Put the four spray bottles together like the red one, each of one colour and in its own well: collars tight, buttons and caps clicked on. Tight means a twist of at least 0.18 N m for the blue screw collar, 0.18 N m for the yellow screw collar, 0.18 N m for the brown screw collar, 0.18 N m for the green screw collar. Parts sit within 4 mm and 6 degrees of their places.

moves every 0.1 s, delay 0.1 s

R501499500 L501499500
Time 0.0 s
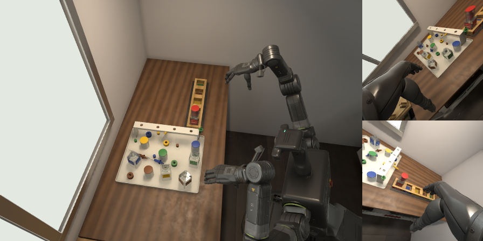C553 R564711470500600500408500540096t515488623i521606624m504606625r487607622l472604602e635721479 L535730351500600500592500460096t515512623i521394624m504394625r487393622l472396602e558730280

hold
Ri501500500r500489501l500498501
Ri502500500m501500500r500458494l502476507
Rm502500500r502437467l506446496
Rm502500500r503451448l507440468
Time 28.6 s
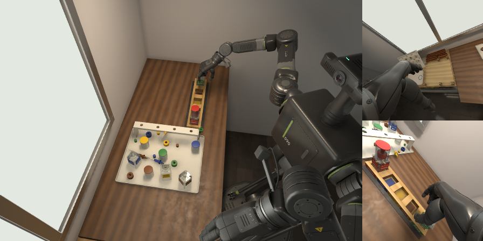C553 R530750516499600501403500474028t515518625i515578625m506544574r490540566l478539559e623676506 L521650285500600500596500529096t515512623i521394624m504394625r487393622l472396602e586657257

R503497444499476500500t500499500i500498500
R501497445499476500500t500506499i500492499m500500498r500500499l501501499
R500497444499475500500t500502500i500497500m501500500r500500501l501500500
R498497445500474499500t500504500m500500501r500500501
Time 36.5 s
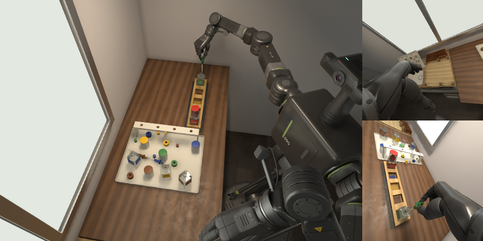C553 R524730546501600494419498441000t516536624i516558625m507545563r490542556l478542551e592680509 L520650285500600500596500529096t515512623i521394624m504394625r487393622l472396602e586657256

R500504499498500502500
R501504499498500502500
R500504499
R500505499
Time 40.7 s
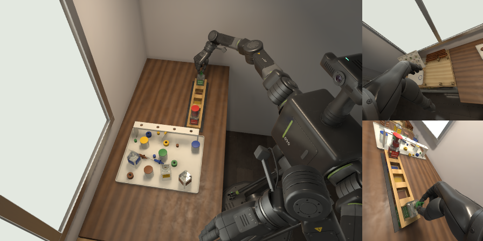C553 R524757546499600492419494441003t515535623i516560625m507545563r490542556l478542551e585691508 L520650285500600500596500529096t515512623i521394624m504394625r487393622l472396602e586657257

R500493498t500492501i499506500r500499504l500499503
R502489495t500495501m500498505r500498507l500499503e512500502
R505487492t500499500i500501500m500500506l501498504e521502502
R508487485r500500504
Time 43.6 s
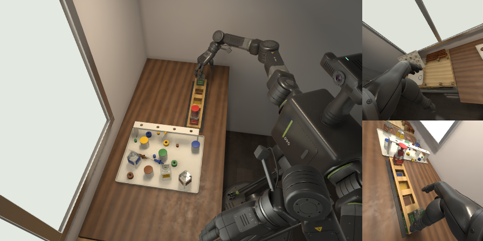C553 R528751536499600492419494442093t516493624i523599626m506603626r490540566l478539559e605691509 L521650285500600500596500529096t515512623i521394624m504394625r487393622l472396602e586657257

R476496465501508500500t499511500i500494499m500489500
R471497457501510500500t500502500i500493499m500489500
R468498453501511500500t500503499i500498499m500496499
R467499451501511500500i500497500m500496500
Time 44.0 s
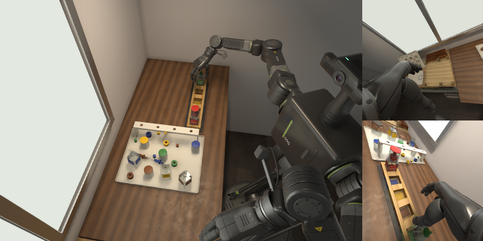C553 R518750522498600494412495452069t515504625i523589626m506589626r490540566l478539559e608689509 L521650285500600500596500529096t515512623i521394624m504394625r487393622l472396602e586657256

R466500451500511500500t500502500i500499500m500498500
R467500452500511500500t500508500i500495500m500494499r500500498l501501499
R467500452501511501500t500502500i501500500m500499500r499500500l500500501
R467500452501512501500t500499500i500499500r500500501l500500501
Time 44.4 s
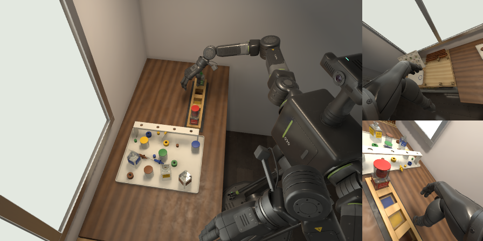C553 R504750502498600495406496466059t515511624i523586625m506584625r490540565l479539559e601683510 L520650285500600500596500529096t515512623i521394624m504394625r487393622l472396602e586657257

R467500451500512500500t500496500i500501500
R467501451500511500500
R467501451500511500500
R467501452501512500500
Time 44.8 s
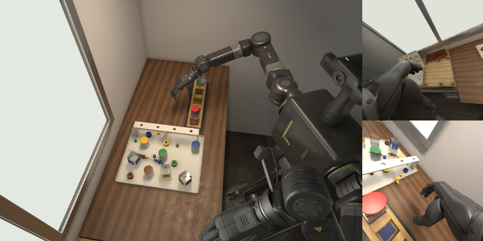C553 R491751482497600496402496481063t515508624i524586625m506586625r490540566l478539560e585681508 L520650285500600500596500529096t515512623i521394624m504394625r487393622l472396602e586657257

R467501453501512500500
R467501452501512500500
R468501453500512500500
R468501453500512500500e449503477
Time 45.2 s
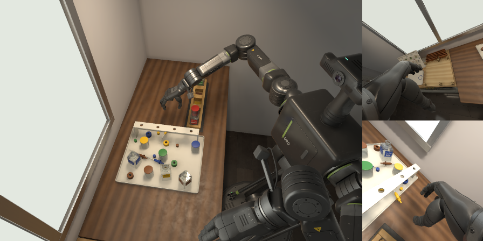C553 R477752462497600497400497498063t515508624i524587625m506586625r490540566l478539560e565684502 L520650285500600500596500529096t515512623i521394624m504394625r487393622l472396602e586657257

R468501453501512499500
R467500453501511500500
R469502452501511500500
R469501452501511500500
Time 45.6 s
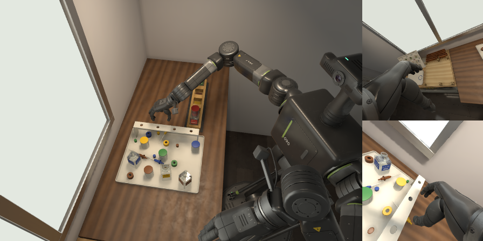C553 R463754443498600498401498514063t515508624i524587625m506586625r490540566l478539560e544685489 L520650284501600500596500529096t515512623i521394624m504394625r487393622l472396602e586657257

R468501452501511499500
R468502453500511500500e460504449
R469502454500511500500e464503445
R469501453501511500500
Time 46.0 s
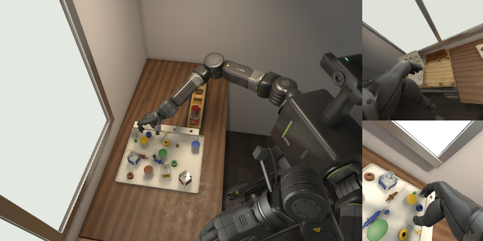C553 R449755423499600499405499530063t515508624i524587625m506586625r490540566l478539560e527687468 L520650284501600500596500529096t515512623i521394624m504394625r487393622l472396602e586657257

R469500454501511500500
R473502458501510500500
R476503464500509500500
R484502475500506500500
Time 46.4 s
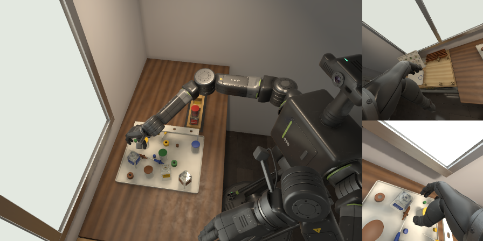C553 R437756405500600500410500544063t515508624i524587625m506586625r490540566l478539560e519691442 L520650284501600500596500529096t515512623i521394624m504394625r487393622l472396602e586657257

R491501486500503501500
R497500496
hold
R501499501500500500500
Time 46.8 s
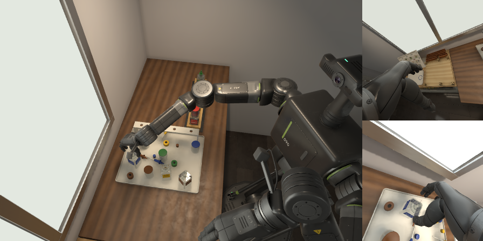C553 R433757399500600500412500548063t515508624i524587625m506586625r490540566l478539560e518692435 L520650284500600500596500529096t515512623i521394624m504394625r487393622l472396602e586657257

hold
hold
hold
hold
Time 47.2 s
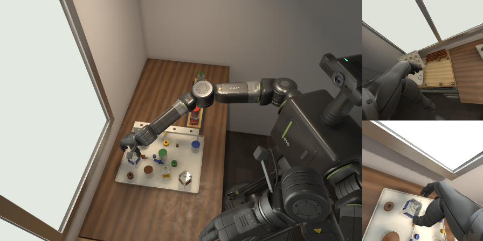C553 R433757399500600500412500548063t515508624i524587625m506586625r490540566l478539560e518692434 L520650284500600500596500529096t515512623i521394624m504394625r487393622l472396602e586657257

R501498502
R502498503
hold
hold
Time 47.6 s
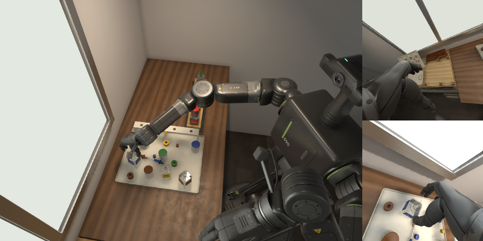C553 R433757400500600500412500548063t515508624i524587625m506586625r490540566l478539560e518692435 L520650284501600500596500529096t515512623i521394624m504394625r487393622l472396602e586657257

hold
R501503500
R501508500
R502515501
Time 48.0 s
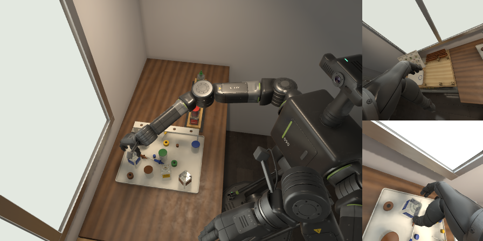C553 R433759400500600500412500548063t515508624i524587625m506586625r490540566l478539560e518693435 L520650284500600500596500529096t515512623i521394624m504394625r487393622l472396602e586657257

R501519501
R501520501
R501518501t500503500i500498500m500497500e501508491
R501513501t500505500i500495500m500495500
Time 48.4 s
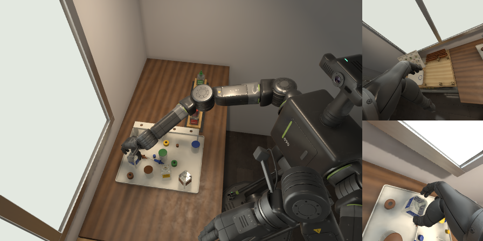C553 R433767400500600500412500548063t515508624i524586625m506585625r490540566l478539560e518697432 L520650284501600500596500529096t515512623i521394624m504394625r487393622l472396602e586657257

R501508500t500505500m500495500
Rt500505500i500495500m500495500
Rt500504500i500495500m500495500
Rt500504500i500495500m500495500
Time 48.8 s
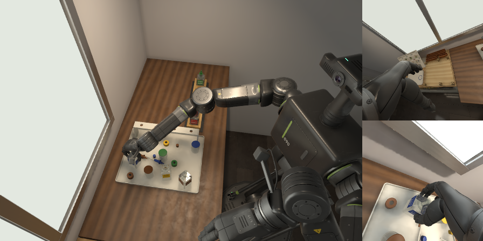C553 R433769400500600500412500548050t515514624i524579625m506579626r490540566l478539560e519698431 L520650284501600500596500529096t515512623i521394624m504394625r487393622l472396602e586657256

Rt500504500i500495500m500495500
Rt500499500i500495500m500500499
Rt500504500i500498500m500498499
Rt501513498i499496499m500494498r500500497l501500498
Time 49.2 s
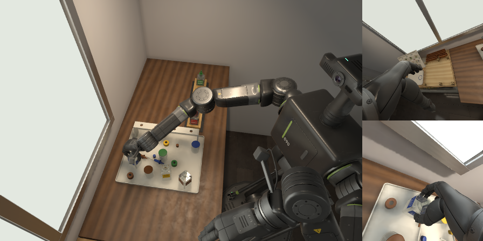C553 R433769400500600500412500548048t515513625i524576626m506577625r490540566l478539560e519698431 L520650284501600500596500529096t515512623i521394624m504394625r487393622l472396602e586657256

Rt501521496i499493498m500491498
R502498501t501521496i499491498m500490498r500500497l501500497
R502493501t501521496i499489498m499489497r500500497
R501486502m499488497r500500497l501500497
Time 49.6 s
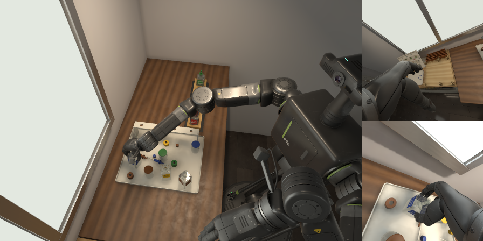C553 R433769400500600500412500548045t515516624i523576625m506576625r490540563l479539557e519698432 L520650284501600500596500529096t515512623i521394624m504394625r487393622l472396602e586657256

R500474505r500500497
R500465511500499500500r500500497l500500498
R500458519500498500500l500500498
R501457526500497500500r500501497l500500498e502477530
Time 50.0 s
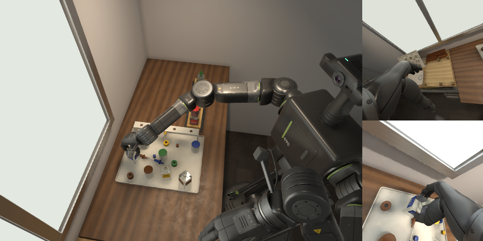C553 R433756404500600500412500547044t515516624i523576625m506576625r491540559l479539554e518691439 L520650284501600500596500529096t515512623i521394624m504394625r487393622l472396602e586657256

R502459534500497500500e506477535
R505464541500496500500e509481540
R510471545500495499500r499501499l500501499e514486544
R516477547500495499500e517489546
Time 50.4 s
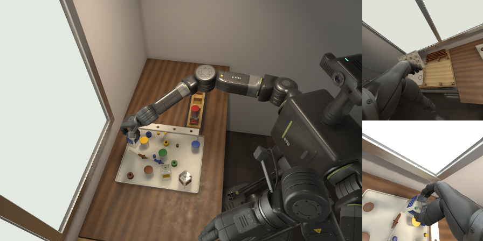C553 R435741420500600501409500542044t515516624i523576625m506576625r490541557l479539552e522683456 L520650284501600500596500529096t515512623i521394624m504394625r487393622l472396602e586657257

R521481547500495500500e524490549
R526486546500494500500r500501499l500501499
R530488544499494500500
R534492541499495499500
